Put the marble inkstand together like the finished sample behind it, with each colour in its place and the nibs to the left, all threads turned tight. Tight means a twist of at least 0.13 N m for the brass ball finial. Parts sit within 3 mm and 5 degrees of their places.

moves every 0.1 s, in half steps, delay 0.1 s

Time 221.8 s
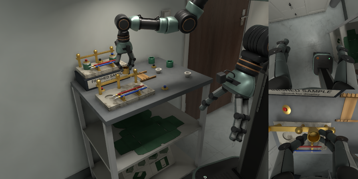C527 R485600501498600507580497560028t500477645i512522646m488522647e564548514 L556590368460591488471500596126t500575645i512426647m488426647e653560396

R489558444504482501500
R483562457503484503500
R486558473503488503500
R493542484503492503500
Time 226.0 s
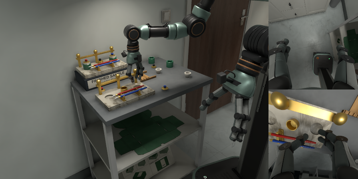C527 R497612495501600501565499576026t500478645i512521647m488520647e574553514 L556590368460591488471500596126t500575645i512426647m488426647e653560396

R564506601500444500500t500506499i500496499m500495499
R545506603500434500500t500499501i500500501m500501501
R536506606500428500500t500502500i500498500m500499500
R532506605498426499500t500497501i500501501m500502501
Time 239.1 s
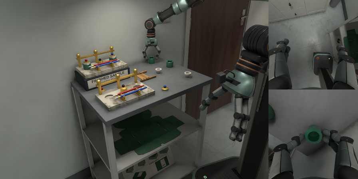C527 R527623603500600500402500520051t500466645i512534646m488533647e589524573 L556590368460591488471500596126t500575645i512426647m488426647e652560396

Ri500495500m500495500
Rt500505500i500495500m500495500
R501498498t500505500i500495500m500495500
Rt500499500i500495500m500499500
Rt500503499i500498499m500497499
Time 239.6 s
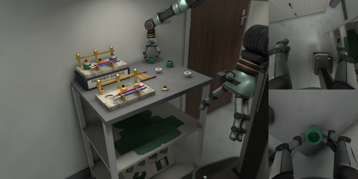C527 R527624603500600500402500520041t500470646i512528647m488528647e589525573 L556590368460591488471500596126t500575645i512426647m488426647e652560396

Rt500510497i500494498m500492498
Rt500517495i500490497m500488497
Rt500518495i500489497m500488497
Ri500489497m500487496
Ri500488497
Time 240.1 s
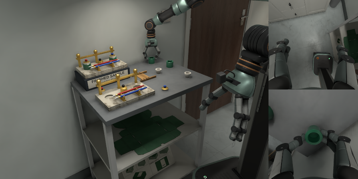C527 R527624603500600500402500520038t500472645i512526646m488527646e588525573 L556590368460591488471500596126t500575645i512426647m488426647e652560396

hold
R503492497
R502476494
R500460487499496502500
R498458462499492502500
R494464435499486502500
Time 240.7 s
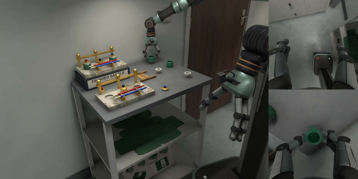C527 R527620602500600500402500519038t500472645i512526646m488527646e590521575 L555590368460591488471500596126t500575645i512426647m488426647e652560396

R492472404497480503500
R488478386497474503500
R487480372496472502500
R485482368496470502500
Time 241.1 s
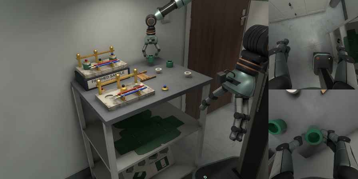C527 R525615588498600499400499509038t500472645i512526646m488527646e594515580 L556590368460591488471500596126t500575645i512426647m488426647e652560396

R485482365496468502500
R486482363497468503500
R485482365497470503500
R485484365496470502500
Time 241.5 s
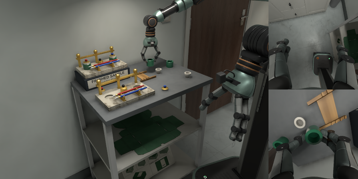C527 R522612561498600497401497487038t500472645i512526646m488527646e595523576 L555590368460591488471500596126t500575645i512426647m488426647e652560396

R483484361494468500500
R482484362496470502500
R481484367496474502500
R477488371496478502500
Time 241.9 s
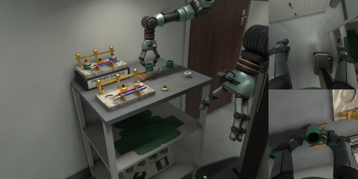C527 R518609534498600494406496466038t500472645i512526646m488527646e594541560 L556590368460591488471500596126t500575645i512426647m488426647e652560396

R466498391497486500500
R452510408
R441522430499502502500
R440528447497506503500
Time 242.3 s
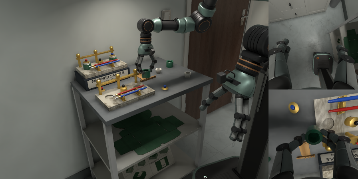C527 R511609507498600491411494454038t500472645i512526646m488527646e588554535 L556590368460591488471500596126t500575645i512426647m488426647e652560396

R451530465497508503500
R468526479499508502500
R486514491
R497504497
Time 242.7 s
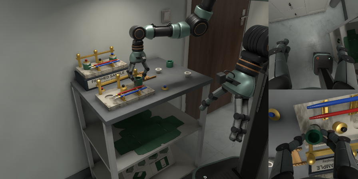C527 R500615499497599490409493458038t500472645i512526646m488527646e580554523 L555590368460591488471500596126t500575645i512426647m488426647e653560396

hold
hold
R503502500
R503508500500500503500
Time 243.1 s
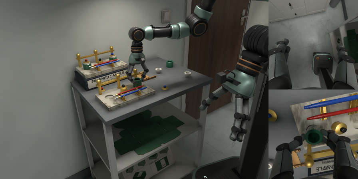C527 R499616499496599490409493459038t500472645i512526646m488527646e579554522 L556590368460591488471500596126t500575645i512426647m488426647e653560396

R503508500
R502504501
R503502503
R503502503504500498500
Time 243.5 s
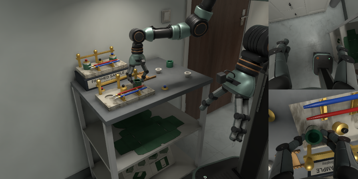C527 R499617499495599490409492459038t500472645i512526646m488527646e580555522 L556590368460591488471500596126t500575645i512426647m488426647e653560396

R503506497513500497500
R499508492518500497500
R499506492514500499500
hold
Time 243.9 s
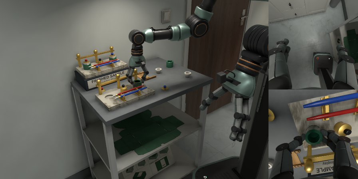C527 R499619498497600497409496458038t500472645i512526646m488527646e579555518 L556590368460591488471500596126t500575645i512426647m488426647e653560396

hold
R503498500500500500500
hold
R501500498t500512497i500491498m500490498
